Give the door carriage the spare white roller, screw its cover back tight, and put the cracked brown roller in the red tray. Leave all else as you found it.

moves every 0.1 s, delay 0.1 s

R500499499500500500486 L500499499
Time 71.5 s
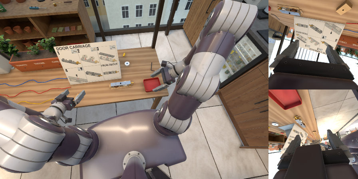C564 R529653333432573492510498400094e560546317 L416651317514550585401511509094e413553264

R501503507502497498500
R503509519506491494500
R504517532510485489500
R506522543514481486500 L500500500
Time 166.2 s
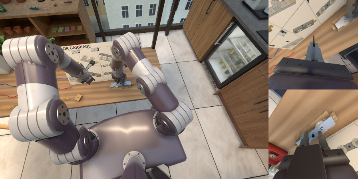C564 R474699357501600499403501524036e494580332 L425671349492594533574528439004e437556297

R501499499500456500500
R500499499500480500500
hold
hold
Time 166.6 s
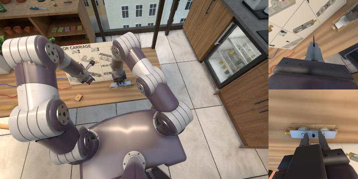C564 R474699357501600500407501463036e494580332 L425671349492594533574528439004e437556297

R501499499500501500464
R501499498500505500500
R501499498500525500500
R501500498500547500500
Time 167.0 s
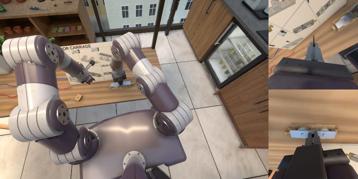C564 R474699357501600500406501465008e494580331 L425671349492594533574528439004e437556297

R500500498500559501500
R500500498500562501500
R500500498499562500500
R500500498499562500500
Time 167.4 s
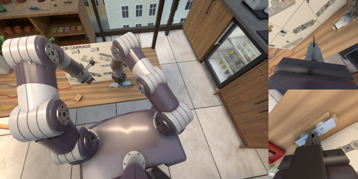C564 R474699357501600500408500539008e494580331 L425671349492594533574528439004e437555297

R500500498500562501500
R499500498500562501500
R499500499499562501500
R499500499499561501500
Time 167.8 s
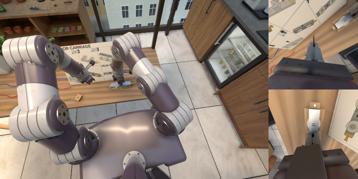C564 R474699357501600500473500596008e494580331 L425671349492594533574528439004e437556297

R499500499500562501500
R499500499500562501500
R499500500500562501500
R499500500500562501500
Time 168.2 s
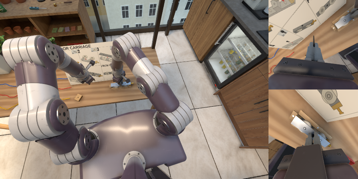C564 R474699357500600500557500582008e494580332 L425671349492594533574528439004e437556297

R500500500500562501500
R500500500500562501500
R500500500500561501500
R500500500500562501500
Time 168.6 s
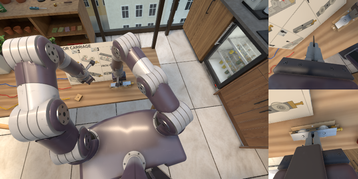C564 R474699357500600500600500496008e494580332 L425671349492594533574528439004e438556298

R501500500500562501500
R501500500500561501500
R501500500500561501500
R501500500501562501500
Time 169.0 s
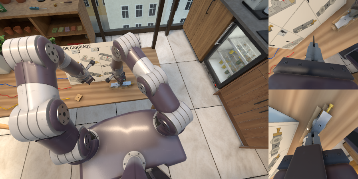C564 R474699357500600500560500420008e494580332 L425671349492594533574528439004e438556297

R501500500500561500500
R502500499500561500500
R502500499500562500500
R502500499500557500500
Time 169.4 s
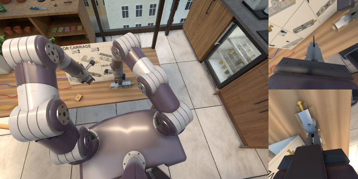C564 R474699357500600500486500401008e494580331 L425671349492594533574528439004e438556297

R501500499500536500500
R501500498500514500500
hold
R501500498500500500500
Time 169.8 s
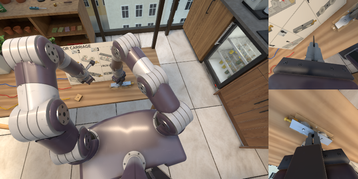C564 R474699357500600500437501423008e494580331 L425671349492594533574528439004e437556297

hold
hold
R501500498500475500510
R501500498500450500508
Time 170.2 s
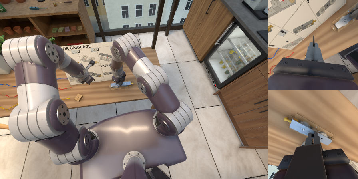C564 R474699357500600501436501423008e494580331 L425671349492594533574528439004e437555297

R501499500500438500500
R500498500500438500500
R500498500500438500500
R500499499501438500500
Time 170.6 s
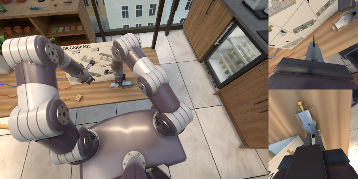C564 R474700357500600500510500401016e494580331 L425671349492594533574528439004e437555297

R501499499501438500500
R501499499500438499500
R501499499500438499500
R501499499500438500500
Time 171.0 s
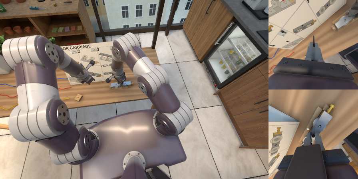C564 R474699357500600500584501446016e494580331 L425671349492594533574528439004e437556297

R501499499500438500500
R501499499500438500500
R500499499500438500500
R501499499501438499500
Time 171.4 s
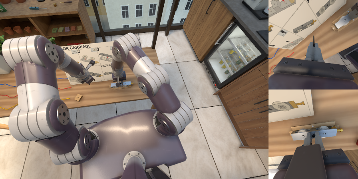C564 R474699357499600500595501532016e495580331 L425671349492594533574528439004e437556297

R501499499501438499500
R501499499500438500500
R501499500500438500500
R501499500501438500500
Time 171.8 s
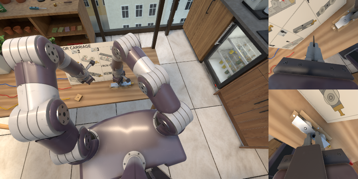C564 R474699357500600499534501594016e495580331 L425671349492594533574528439004e437556297

R500499499501438500500
R500499499501438499500
R501499499501438499500
R501499499500438500500
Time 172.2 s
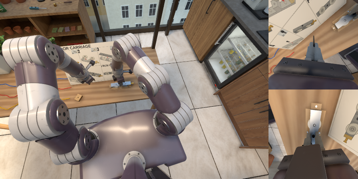C564 R474699357500600500448501585016e494580331 L425671349492594533574528439004e437556297

R501499499500438500500
R501499500500438500500
R501499499501438500500
R501499499501442500500
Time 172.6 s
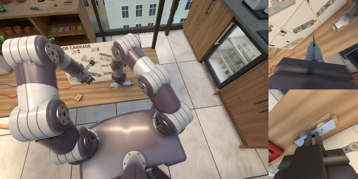C564 R474699357501600500401501512016e494580331 L425671349492594533574528439004e437556297

R501499499501463500500
R500499500500486500500
hold
R501499499500500500500
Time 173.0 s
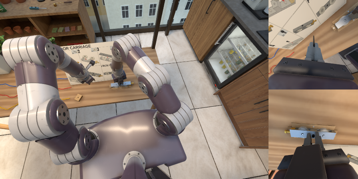C564 R474699357500600500409501458016e495580331 L425671349492594533574528439004e437556297

R501499499500504500484
R501499499500525500500
R501500499500548500500
R501500499500559500500
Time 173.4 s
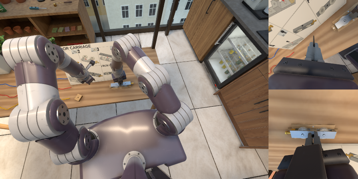C564 R474699357501600500404501471009e494580331 L425671349492594533574528439004e437556297

R501500499500562500500
R501500499500562501500
R501500499500562501500
R501500499500562501500
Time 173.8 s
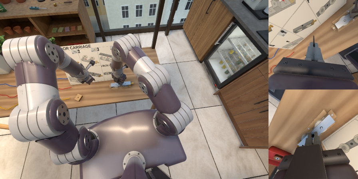C564 R474699357501600500416501555009e495581331 L425671349492594533574528439004e437556297

R501500499499562500500
R501500499499562500500
R501500499500562501500
R501500499500562501500
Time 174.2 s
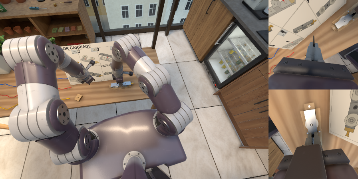C564 R474699357500600499491501600009e495581331 L425671349492594533574528439004e437556297

R501500499499563501500
R501500499499562500500
R500500499499562501500
R500500499500562501500
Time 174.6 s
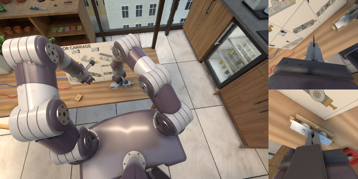C564 R474699357500600500572500569009e495581331 L425671349492594533574528439004e437556297

R500500499500562501500
R500500499500562501500
R500500499500561501500
R500500499500561501500
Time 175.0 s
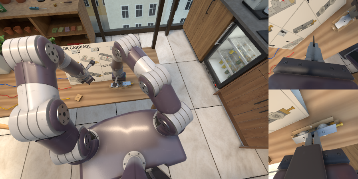C564 R474699357500600500599500487009e495581330 L425671349492594533574528439004e437556297

R500500499500562501500
R500500499500563501500
R500500499500562501500
R500500499500562501500
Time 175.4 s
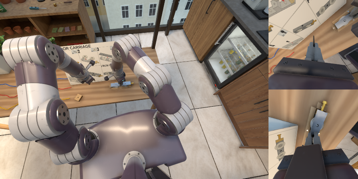C564 R474699357500600501542500409009e495581330 L425671349492594533574528439004e437556297

R500500499500562501500
R501500499500561501500
R501500499500557501500
R501500499500537500500
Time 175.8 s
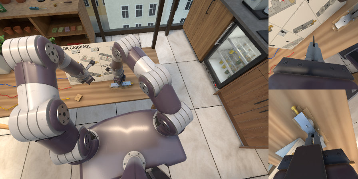C564 R474699357500600500456500410009e495581330 L425671349492594533574528439004e437556297

R501500499500515500500
hold
hold
R500500499500474500510
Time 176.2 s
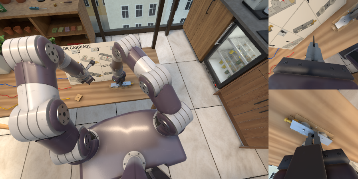C564 R474699357500600500436501423009e495581330 L425671349492594533574528439004e437556297

R500499499500449500507
R500499500500438500500
R501499500501438500500
R501499499501438500500
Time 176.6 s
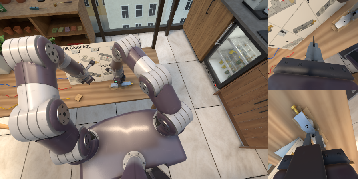C564 R474699357500600500488500401019e495581330 L425671349492594533574528439004e437556297

R501499499500438500500e499499503 Le500501500
R501499499500438500500
R501499499500438500500
R500499500500437500500
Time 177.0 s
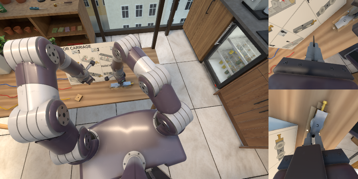C564 R474700357499600500570501429016e495581331 L425672349492594533574528439004e437556297

R500499500501438499500
R501499499501438499500
R501499498500438500500
R501499499500438500500
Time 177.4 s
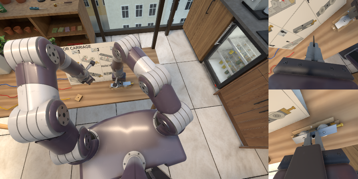C564 R474700357500600500598500522016e495581331 L425672349492594533574528439004e438556297

R501499499500438500500
R500499499501438499500
R500499499501438499500
R501499500500438500500
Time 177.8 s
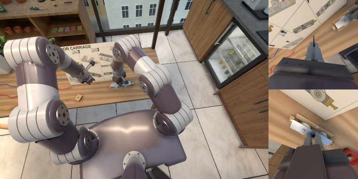C564 R474700357500600500544500590016e495582330 L425672349492594533574528439004e437556297

R501499500500438500500
R501499499501438500500
R501499499501438500500
R501499499500438499500
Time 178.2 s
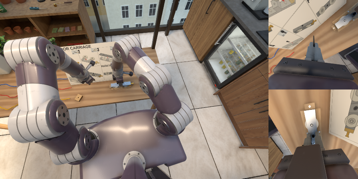C564 R474700357500600499468501595016e495582330 L425672349492594533574528439004e437556297

R501499499500438499500
R501499499501438500500
R501499499501438500500
R501499499500438500500
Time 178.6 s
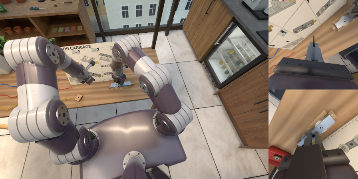C564 R474700357501600500406501534016e495582330 L425672349492594533574528439004e438556297

R500499499500442500500
R501499499500463500500
R501499500501486500500
hold
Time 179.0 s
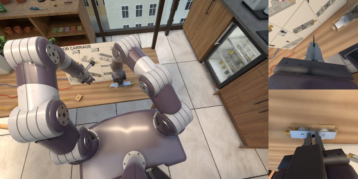C564 R474700357501600500409501460016e495582330 L425672349492594533574528439004e437556297

hold
R500499499500525500484
R500499499500550501500
R501499499500562501500
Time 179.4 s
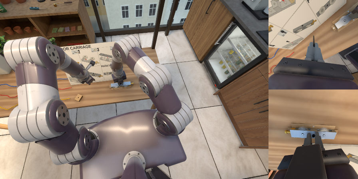C564 R474700357501600500405501469010e495582330 L425672349492594533574528439004e437556297

R501499499499562501500
R501499499499562500500
R500499499500562500500
R500499499500562500500
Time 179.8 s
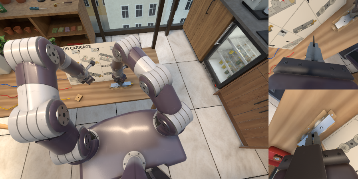C564 R474700357501600500416501554008e495582330 L425672349492594533574528439004e438556297

R500499499500562501500
R500499499500562501500
R500499499500562501500
R500499499499562501500
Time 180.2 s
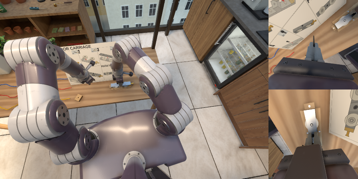C564 R474700357500600500491500600008e495582330 L425672349492594533574528439004e437556297

R500499499499561501500
R500499499500562501500
R500499499500562501500
R500499499500562501500
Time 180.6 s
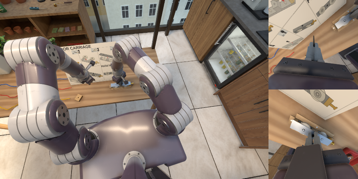C564 R474700357500600500572500570008e495582330 L425672349492594533574528439004e437556297

R500499500500561501500
R500499500500561501500
R500500500500562501500
R501500499500562501500
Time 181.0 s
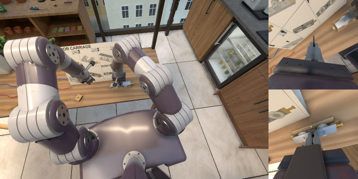C564 R474700357500600500599500488008e495582330 L425672349492594533574528439004e437556297

R501500499500562501500
R501500499500562501500
R501500499500562501500
R501500499500562501500
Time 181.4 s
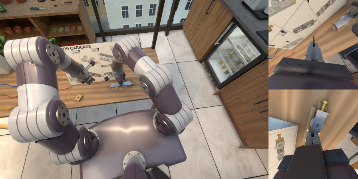C564 R474700357500600501543500410008e495582330 L425672349492594533574528439004e438556297

R501500499500562501500
R501500499500562501500
R501500499500558500500
R501500499500537500500
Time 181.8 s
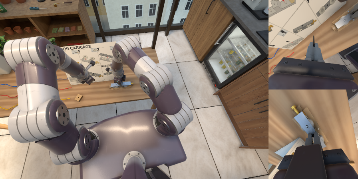C564 R474700357500600501466501406008e495582330 L425672349492594533574528439004e438556297

hold
R501500498500502500500
hold
hold
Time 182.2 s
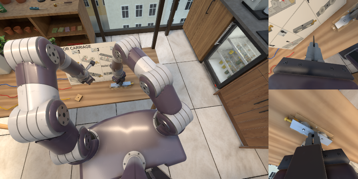C564 R474700357500600501437501422008e495582329 L425672349492594533574528439004e437556297

R501499499500475500510
R501499499500450500508
R500499499500439500500
R500499499500438499500
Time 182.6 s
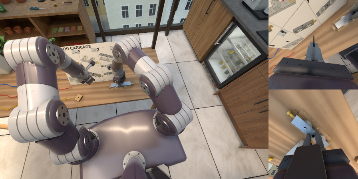C564 R474700357500600501467501406017e495582329 L425672349492594533574528439004e438556297

R501499499500437499500
R501499500500438500500
R501499500500438500500
R501499499500438500500
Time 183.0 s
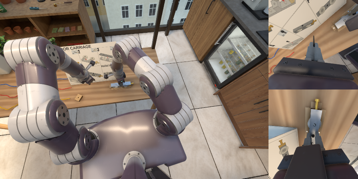C564 R474700357500600500554500416016e496582329 L425672349492594533574528439004e438556297

R500499499500438500500
R500499499500439500500
R501499499501438500500
R501499499501438500500e498498503 Le500501500
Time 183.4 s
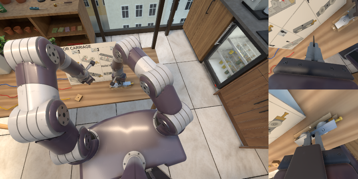C564 R474700357499600500599501489016e496582330 L425672349492594533574528439004e437556297

R501499499500438499500
R501499499500438499500
R501499499500438500500
R501499499500438500500
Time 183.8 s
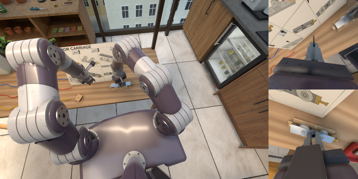C564 R474701357500600499571501571016e495583330 L425673349492594533574528439004e437557297

R501499499501437500500
R501499499501438500500
R501499499501439500500
R500499499500438499500
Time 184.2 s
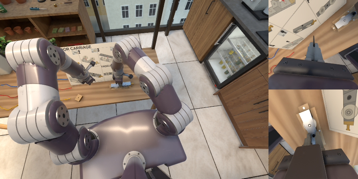C564 R474701357500600499478501597016e495583330 L425672349492594533574528439004e437557297

R500499500500438499500
R501499500501438500500
R501499499501438500500
R501499499500438500500
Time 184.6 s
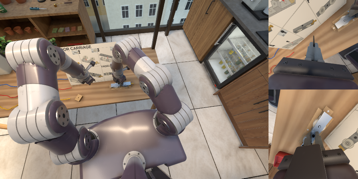C564 R474701357501600500415501553016e495583330 L425672349492594533574528439004e438557297

R501499499500438500500
R501499500501442500500
R500499499501463500500
R500499499500486500500
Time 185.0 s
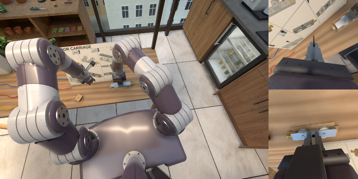C564 R474701357501600500405501469016e495583330 L425672349492594533574528439004e437557297

hold
hold
R501499499500525500484
R501499499500550500500
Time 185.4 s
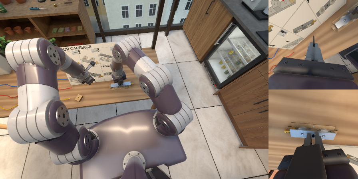C564 R474701357501600500408501460015e495583330 L425672349492594533574528439004e438557297

R501499499500561501500
R501499499500562501500
R501499499500563500500
R501499499499562500500
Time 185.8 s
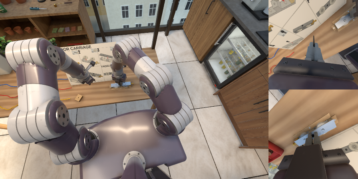C564 R474701357500600500410500544009e495583330 L425672349492594533574528439004e438557297

R501499499499562500500
R501499499500562500500
R501500499500562500500
R501500499500562501500
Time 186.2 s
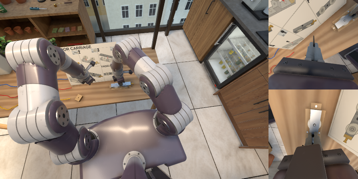C564 R474701357501600500479500598009e495583330 L425672349492594533574528439004e438557297

R501500499500562501500
R501500499499562501500
R501500498499562501500
R501499498499562501500
